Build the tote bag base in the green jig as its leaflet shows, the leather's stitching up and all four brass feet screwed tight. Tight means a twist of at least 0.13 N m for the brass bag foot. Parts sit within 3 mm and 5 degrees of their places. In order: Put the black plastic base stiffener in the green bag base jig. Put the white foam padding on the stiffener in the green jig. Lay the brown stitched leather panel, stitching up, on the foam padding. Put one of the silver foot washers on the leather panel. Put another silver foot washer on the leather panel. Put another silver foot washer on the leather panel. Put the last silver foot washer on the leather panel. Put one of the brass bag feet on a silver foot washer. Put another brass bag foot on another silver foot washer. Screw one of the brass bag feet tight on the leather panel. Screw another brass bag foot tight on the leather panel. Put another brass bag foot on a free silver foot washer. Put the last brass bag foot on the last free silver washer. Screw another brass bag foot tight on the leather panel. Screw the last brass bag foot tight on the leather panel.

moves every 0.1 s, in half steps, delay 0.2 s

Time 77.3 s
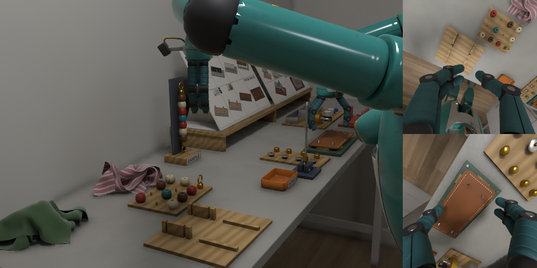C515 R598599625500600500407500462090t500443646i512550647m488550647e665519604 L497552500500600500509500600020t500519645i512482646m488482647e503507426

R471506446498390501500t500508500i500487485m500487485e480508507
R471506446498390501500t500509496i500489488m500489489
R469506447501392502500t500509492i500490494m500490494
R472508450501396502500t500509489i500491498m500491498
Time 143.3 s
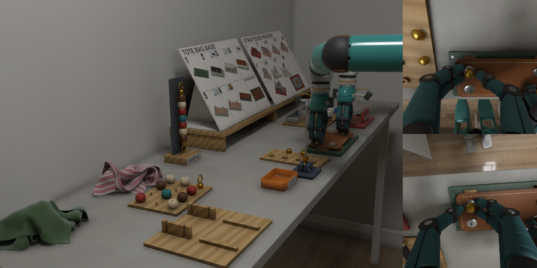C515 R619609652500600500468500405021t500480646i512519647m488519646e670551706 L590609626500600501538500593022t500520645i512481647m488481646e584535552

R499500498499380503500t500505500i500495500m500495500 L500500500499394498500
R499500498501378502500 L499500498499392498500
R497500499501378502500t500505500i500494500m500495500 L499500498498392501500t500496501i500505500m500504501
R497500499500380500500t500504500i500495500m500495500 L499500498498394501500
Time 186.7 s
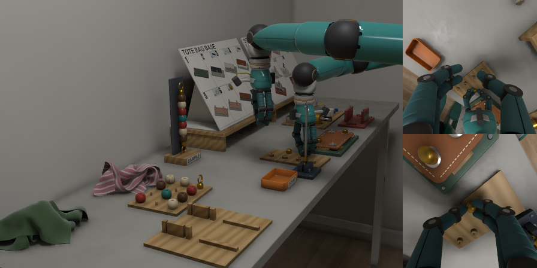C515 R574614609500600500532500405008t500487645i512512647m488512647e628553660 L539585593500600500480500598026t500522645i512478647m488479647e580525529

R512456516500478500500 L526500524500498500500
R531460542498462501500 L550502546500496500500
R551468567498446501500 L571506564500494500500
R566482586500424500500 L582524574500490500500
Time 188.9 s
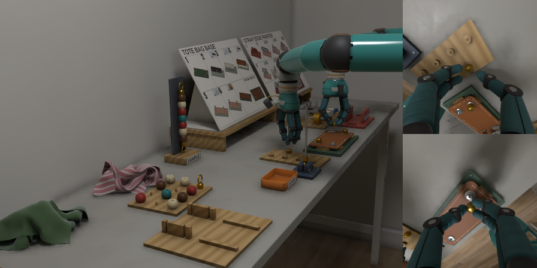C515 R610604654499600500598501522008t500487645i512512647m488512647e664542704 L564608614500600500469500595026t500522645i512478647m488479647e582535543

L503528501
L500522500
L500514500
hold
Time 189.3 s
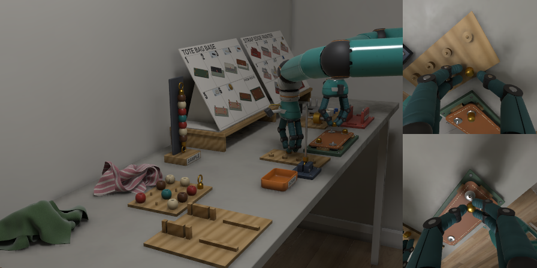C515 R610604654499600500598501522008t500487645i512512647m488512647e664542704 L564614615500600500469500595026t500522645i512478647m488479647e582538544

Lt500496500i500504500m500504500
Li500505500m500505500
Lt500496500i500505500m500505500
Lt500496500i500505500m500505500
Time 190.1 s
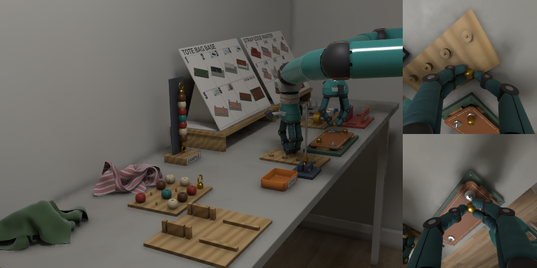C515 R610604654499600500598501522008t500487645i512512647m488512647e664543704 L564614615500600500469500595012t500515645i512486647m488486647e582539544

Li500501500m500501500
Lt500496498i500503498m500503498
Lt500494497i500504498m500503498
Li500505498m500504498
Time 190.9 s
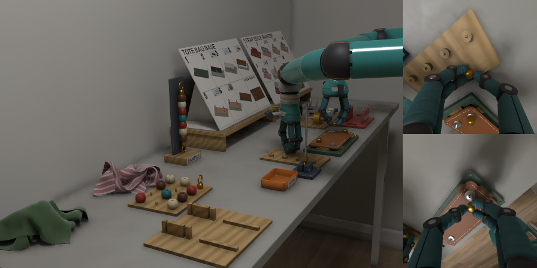C515 R610604654499600500598501522008t500487645i512512646m488512647e664542704 L564615615500600500469500595009t500514645i512488646m488489646e582539544

L503466501502492499500
L511464503500482500500
L533460508499458498500
L555456513499432498500
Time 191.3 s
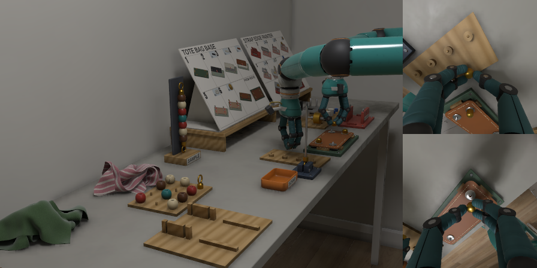C515 R610603654501600500597499524008t500487645i512512646m488512647e663542704 L565609615500600500462500593009t500514645i512488646m488489646e581535543

L562470513500414500500
L565488514500404500500
L571500515499400498500
L577504518499402498500
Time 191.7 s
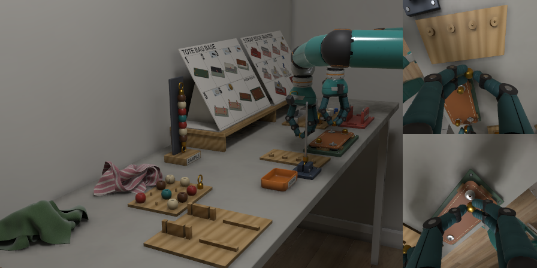C515 R610603654501600500597499523008t500487645i512512646m488512647e664542704 L578602618500600500417500555009t500514645i512488646m488489646e582531543

L579506517499406498500
L574504517499412498500e510490527
L555502513499432498500e508490524
Ri500496499 L536502508499458498500
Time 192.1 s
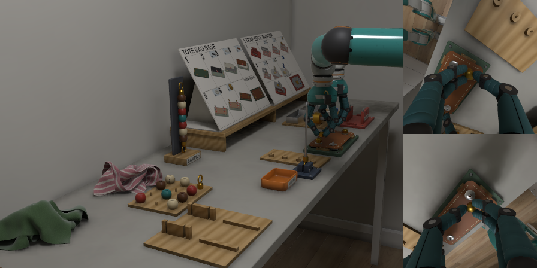C515 R610603654501600500597499523008t500487645i512512646m488512647e664542704 L594603621500600500401500489009t500514645i512488646m488489646e583529548

L517504504499478498500
hold
hold
hold
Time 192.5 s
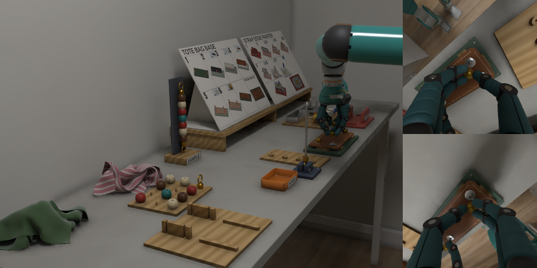C515 R610603654501600500597499523008t500487645i512512646m488512647e663542704 L599604623501600500405500468009t500514645i512488646m488489646e584528551

L500500500
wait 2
R499508506 L500506493501500502500
R496514512 L503514486
R494516513 L503516486
R495516510 L501514490
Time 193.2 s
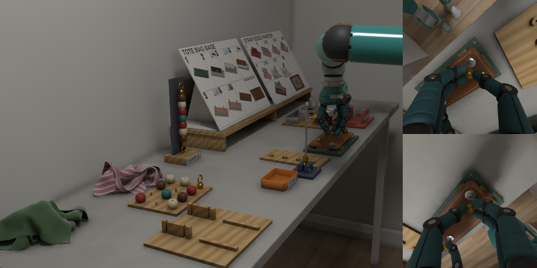C515 R609604655501600500597499524008t500487645i512512646m488512647e664543704 L599604622500600500405500469009t500514645i512488646m488489646e584529549

R497514507499500503500 L500514493
R499512503 L501512497
R500510500 L500510500
R500510500 L500510500
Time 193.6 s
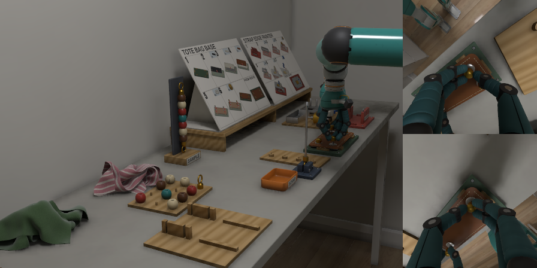C515 R608608657500600500597500523008t500487645i512512646m488512647e665544705 L600608620500600500405500469009t500514645i512488646m488489646e583530548

R499506498t500504499i500496499
hold
Rt500504499m500496499
hold
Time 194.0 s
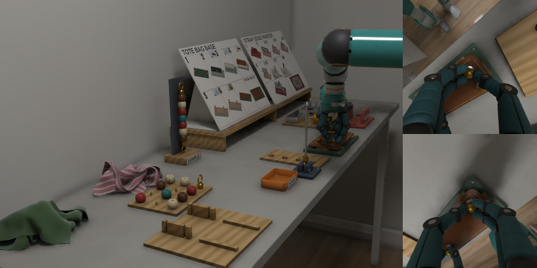C515 R608609657499600500597501523008t500487645i512513647m488512646e665545705 L600609620500600500405500469009t500514645i512488646m488489646e583531548

hold
R502504499499546498500t500507498i500491497m500494498 L500500500500548500500t500492498i500507498m500505499
R503504501499594498500t500509496i500489496m500492497 L500500500501596502500t500489496i500509497m500507498
R504504502501612497500e503502501 L500500500501612502500
R501502502501616497500t500510496i500491496m500493497 L501500502500614500500
R501502502501618497500 L501500502500614500500
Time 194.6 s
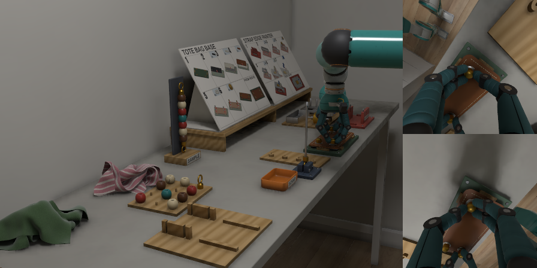C515 R609609657500600500598500480007t500487645i512512646m488511646e665545705 L600609620499600501401499513007t500513645i512489646m488490646e583532548

R501504502500616500500 L500502500500614500500
R503502501500616500500 L500500500500616500500
R502502499499616498500 L501500502500616500500e501496502
R502504499499614498500 L500500500501614502500
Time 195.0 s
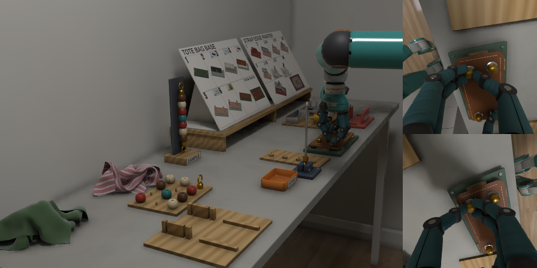C515 R609609657499600500549500413007t500487645i512512646m488510646e666547705 L600609620500600500445500583007t500513645i512489646m488490646e583532548

R502502499499616498500 L500500500501614502500
R502502499499616498500e500506500 L500502500500614500500
R502502499499616498500 L500502500500614500500
R501502497501614497500 L500500500500614500500
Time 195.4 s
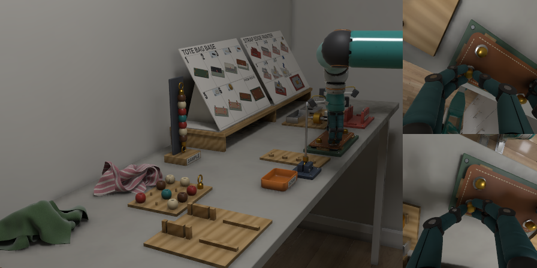C515 R609609658499600500466500406007t500487645i512512646m488510646e667549705 L600609620499600500527500596007t500513645i512489646m488489646e583532549

R499502498501608497500t500508497i500494498m500496499 L500500500500608500500t500493497i500506497m500505498
R499502498500568500500t500503499i500498499m500499499 L500500500500568500500t500497499i500502499m500502499
R499500498500524500500t500499500i500501500m500501500 L500498500502524499500t500501500i500499500m500499500
R499502498502504492500t500498500i500502500m500502500 L498500501505504492500t500502500i500498500m500498500
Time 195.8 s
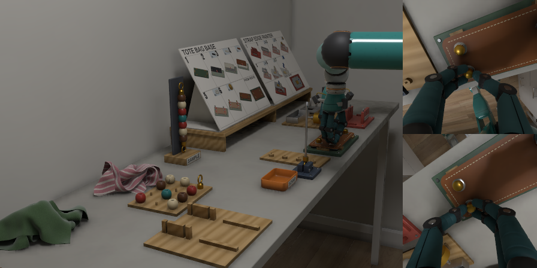C515 R610609657500600500409500458007t500487645i512512646m488510646e667551704 L600609620500600500587500549007t500513645i512489646m488489646e583533549

R499506498507500484500t500497500i500503500m500503500 L497504499509500485500t500503500i500497500m500497500
R498510497507500484500t500496500i500504500m500504500 L497510499509500485500t500504500i500496500m500496500
R499512498506500487500t500493500i500507500m500509500 L499512498506500487500t500508500i500492500m500491500
Rm500509500 L500508500t500506500
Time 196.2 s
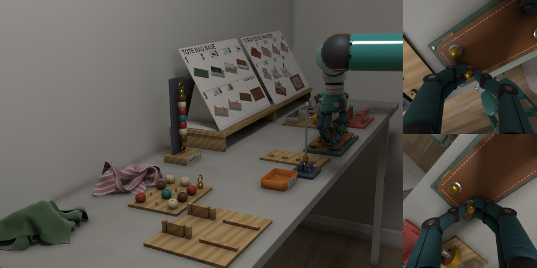C515 R609610657507600503408508462013t500484646i512514646m488513646e662552702 L600610620507600504589492544013t500516645i512486646m488486647e582536544

R501506502i500507501m500510501 L500506500501498497500i500494500m500492500
Ri500507502m500510502 Li500494501m500493501
Ri500508502m500509502 L497504499500500500500i500494501m500493501
Rm500509503 Li500494502m500493502
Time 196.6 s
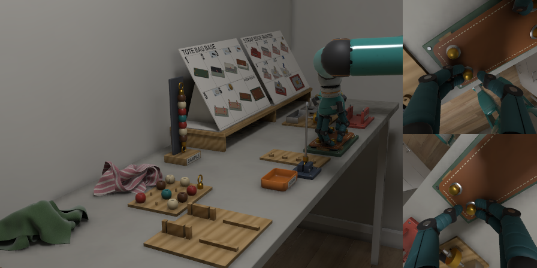C515 R610610657511599505408512463023t500477646i512517645m488518645e661552701 L601610620511599506589487544024t500522645i512481645m488481645e582537543

Ri500509503m500510503 Li500494502
R498506501498500501500i500509503 L497504499498500501500
R498500501494500513500i500509503m500510503 L497498499493500511500i500495502m500494502
R499494503490492522500t500503500i500503502m500503503 L499492498488492522500t500498500i500499501m500499501e510466534
R500494504492450517500t500506498i500497499m500497499 L500492500489450516500t500494498i500504499m500504499e510470527
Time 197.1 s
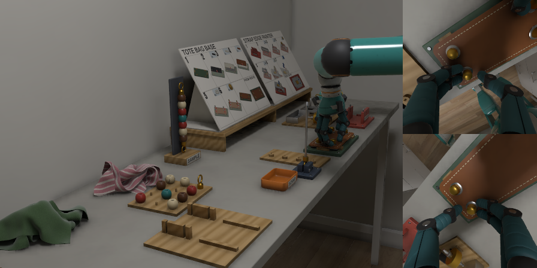C515 R610610657508600503408508462028t500477646i512522647m488523646e663552702 L600610620508600505589491544028t500523645i512478647m488477646e582536545

R500494504495406508500t500513495i500487496m500487496 L501496502494406506500t500485495i500513496m500513496
R498498501498384501500t500520492i500481494m500482494 L498500501498384501500t500500501i500503500m500503500
R497500499500382500500t500496502i500500501m500499501 L497502499500380500500t500498500i500503500m500503500
R497500499499380503500t500491504i500506503m500505503 L497500499500378500500t500507503i500497502m500497502
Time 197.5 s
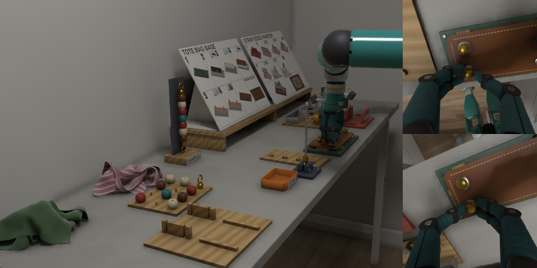C515 R610609658500600500443500418008t500488642i512513644m488514644e667550705 L600609620500600501550500586013t500514643i512484645m488484645e583532549

R497502499499380503500t500494503i500505502m500505502e497486502 L500500500499380498500t500499502i500502501m500502501
R498500501500380500500t500509497i500493498m500494498 L500500500499380498500t500498501i500504501m500503501
R500498500500378500500t500521491i500484494m500484494 L497500499500380500500t500495500i500505500m500505500e501494502
R499500498501380502500t500504501i500496501m500497501 L497500499500380500500t500496500i500505500m500505500
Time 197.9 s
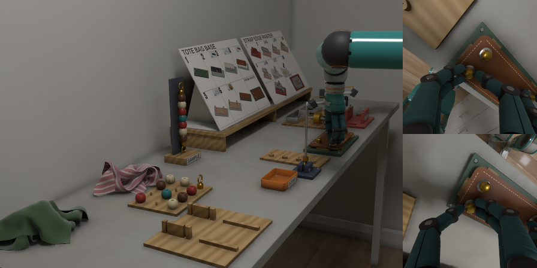C515 R609609658500600500529500404015t500484645i512516646m488517646e666547705 L600609620500600500463500593015t500516646i512484647m488484647e583532549

R498500497499380503500t500500501i500500501m500501501 L499502498500378500500t500494498i500504498m500504499
R499504498498378501500t500511495i500492497m500492497 L501504497499378498500t500487494i500510496m500509496
R500506500500396500500t500522487i500484491m500484492 L500504500499396498500t500482491i500513494m500513494
R502504499500480500500i500484492 L500504500500480500500t500485493i500510496m500511495
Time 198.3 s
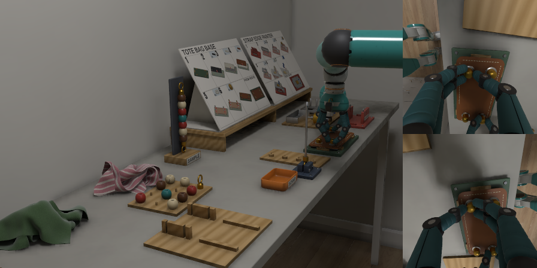C515 R609609657500600500593500464008t500487645i512512646m488513646e666546705 L599609620500600501404499529008t500513645i512489646m488487646e583532548

R502502499500568500500t500522488i500484493m500483493 L501502502500570500500i500511496
R502502499500610500500t500523488i500483493m500482493e500504500 L501502502500612500500m500510496e499498503
R502502499499620498500m500482492 L500502500500618500500
R502502499499622498500m500481492 L500502500501620502500
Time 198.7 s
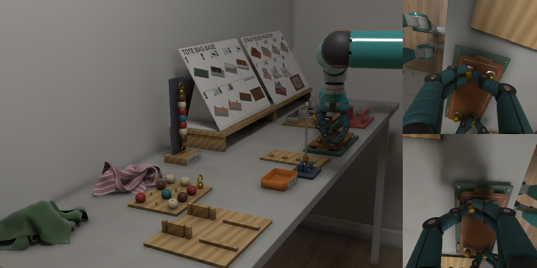C515 R609609658500600500581500441005t500489643i512510645m488512645e666546705 L599609620500600500416500554006t500511644i512489646m488488646e583532549

R502502499501624497500 L500502500501622502500
R501502497501624497500 L500502500500622500500
R499502498500622500500t500521489m500482492 L500502500500620500500
R499502498500622500500t500520489i500485493m500483492 L499502498500620500500
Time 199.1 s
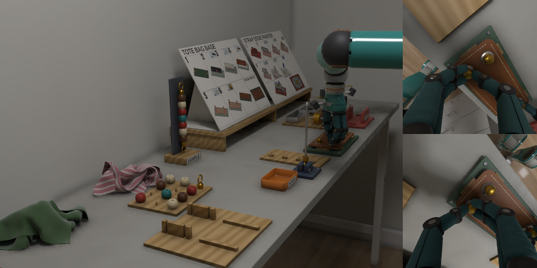C515 R609609658500600500504500400004t500489643i512510645m488512645e666548705 L600609620500600500490499599006t500511644i512489646m488488646e583532549

R499502498500624500500e502506499 L499502498501620502500e500496500
R499504498499624498500 L499502498501620502500
R497502499499614498500t500515493i500489495m500488495 L497502499500612500500t500490496i500508497m500507498
R497502499500574500500t500505498i500496499m500496499 L496502498500570500500t500497499i500503499m500503499
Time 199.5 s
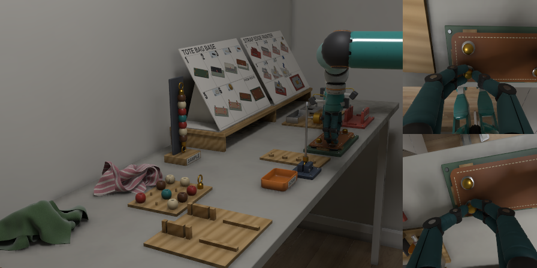C515 R610609658500600500424500435005t500489643i512510645m488512645e667550705 L601609620499600501571500570006t500512645i512489646m488488646e583532549

R497500499t500499500i500501500m500501500 L497500499500526500500t500501500i500499500m500499500
Rt500499500i500502500m500502500 L497500499t500502500i500498500m500498500
R498500501500502500500t500498500i500503500m500503500 Lt500502499i500496500m500496500
Rt500498500i500503500m500503500 Lt500503499i500495500m500496500
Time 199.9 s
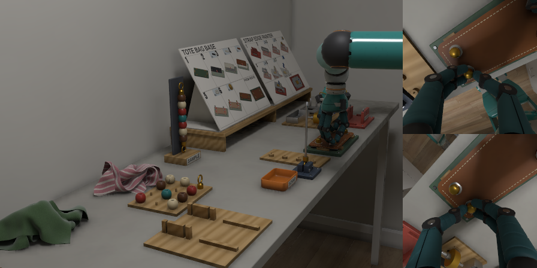C515 R610609657500600500408500462009t500486644i512511646m488514646e667551704 L600609620500600501590500544010t500514645i512488646m488487646e583532548

Rt500498499i500503500 Lt500504500i500494500m500496500
R498500501500498500500m500501500 L500500500500496500500t500504500
R498500501500460500500 L500500500500466500500t500503501
R498500501500412500500i500502500 L500498500500426500500m500499501
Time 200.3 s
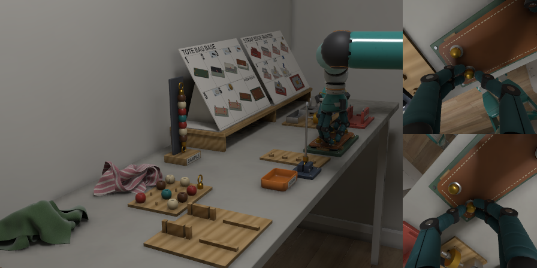C515 R609609657500600500408500462014t500484643i512515646m488516646e667551704 L600609620500600501589500546019t500519645i512482646m488482646e583532548

R498500501501386502500t500498501i500503500m500501500 L498498501499402498500
R498500501499380503500t500497502i500503501m500502501 L499500503499396498500
R498500501498380501500t500497502 L501502502500398500500e502494503
R498500501500380500500t500499501i500499501m500499501 L500500500498398501500
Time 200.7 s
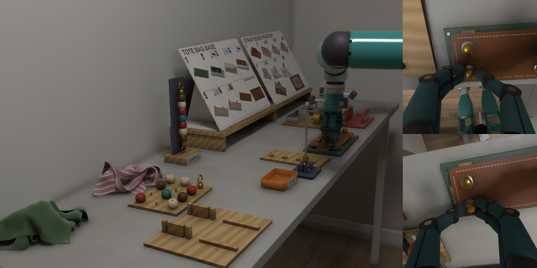C515 R609609658500600500459500409018t500482644i512517646m488517646e667550705 L600609620500600500543500590022t500520646i512481646m488481647e583533549

R500500500501382502500t500504500i500496500m500495500e496484500 L497500499500398500500
R500502500501380502500i500495500 L499502498500396500500t500497500i500502501m500503500
R500500500500380500500t500504500i500495500m500495500 L499500498500396500500t500495500i500504501m500506500
R499500498500380500500t500504500i500496500m500499500 L498498501500398500500t500495500i500505500
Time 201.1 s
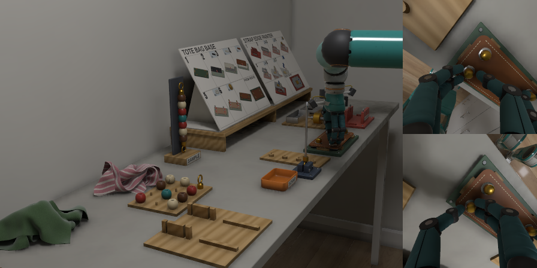C515 R609609658500600500546500411014t500484645i512515647m488515647e666547705 L600609620500600500468500595021t500520646i512481646m488482647e583532549

R499502498498378501500t500504498i500497498m500496498 L498500501499396498500t500495500i500506500m500505500
R499504498498386501500t500513494i500490495m500489495 L500502500499396498500t500495498i500505498m500504498e501494502
R499502498500460500500t500520490i500485493m500484493 L499502498500396500500t500488494i500510496m500510495
R500500500500554500500t500520490m500484493 L501502497500404500500t500481490i500514493m500516492
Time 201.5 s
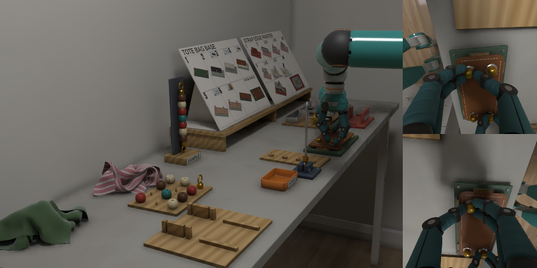C515 R609609657500600500598500479008t500487644i512511645m488512646e665546705 L599609620500600500411500546010t500514645i512487647m488487647e583531549

R500500500500606500500t500515493i500490496m500487495 L502502499500472500500m500514494
R501500502502620499500t500513493i500491496m500488495e503504501 L500502500500558500500t500482491i500515494m500515494
R501500502502622499500t500515492i500490495m500487494 L501500502500608500500t500480490i500515493m500516493
R500500500500622500500t500517491i500488495m500485494 L501500502500620500500i500516493m500517493
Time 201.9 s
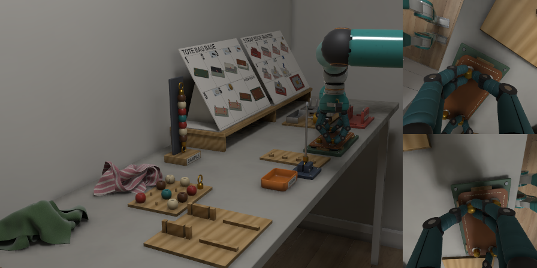C515 R609609658500600500568500427006t500488644i512510645m488512646e666547705 L599609620500600501404500528006t500511644i512489645m488489645e583531548

R500500500499622498500t500519490i500487494m500484493 L500502500500622500500
R500500500499620498500i500486494m500483493 L500502500500622500500
R500500500501620497500e500504500 L500502500500622500500t500482491i500515494m500516493
R500500500502620499500m500484493 L499502498500620500500
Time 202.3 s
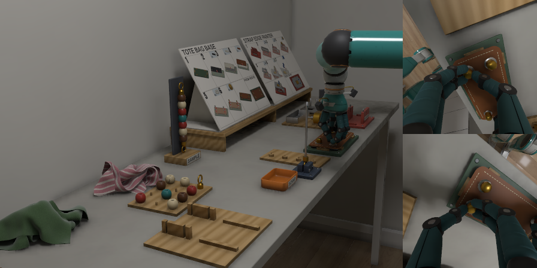C515 R609610658500600500485500401005t500488644i512510645m488511645e667549705 L600609620500600500463500593005t500511644i512489645m488489646e583532549

R498500501502622499500 L499502498500620500500t500483491i500514494m500515493
R498500501500618500500t500516492i500489495m500488495 L499502498501620502500e500496500
R497498499500580500500t500507497i500495498m500495498 L499502498501620502500t500484492i500512494m500514494
R497496499500532500500t500499500i500501500m500501500 L497502499500616500500t500486493i500511495m500511495
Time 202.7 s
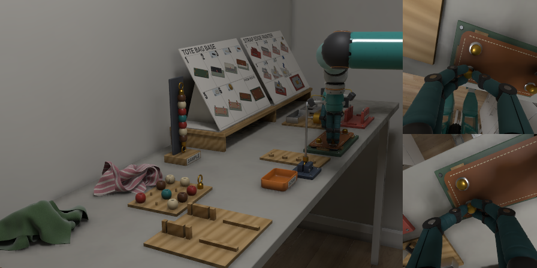C515 R610610658500600500414500450005t500488644i512510645m488510645e667551704 L600609620500600500550500587005t500512644i512489645m488489646e583532549

Rt500499500i500502500m500502500 L497502499500580500500t500494497i500505498m500505498
Rt500498500i500503500m500503500 L497500499500532500500t500501500i500499500m500499500
Rt500498500i500503500m500503500 L497498499500506500500t500501500i500498500m500498500
Rt500499499 Lt500502500i500497500m500497500
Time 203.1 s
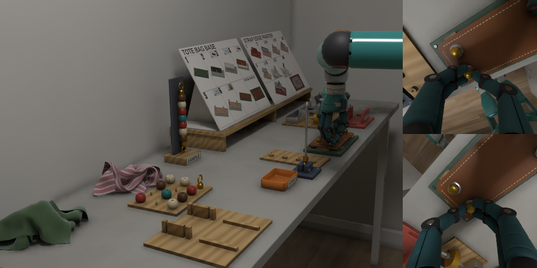C515 R609609657500600500407500463011t500485645i512513645m488513646e667551704 L600609620500600500589500545008t500513644i512489646m488489646e583532549

Rt500499499i500502500 Lt500503500i500496500m500496500
Ri500501500
R500500500500498500500 L500500500500498500500
R501500502500466500500t500499501i500502500m500502500 L500500500500466500500i500498500m500497500
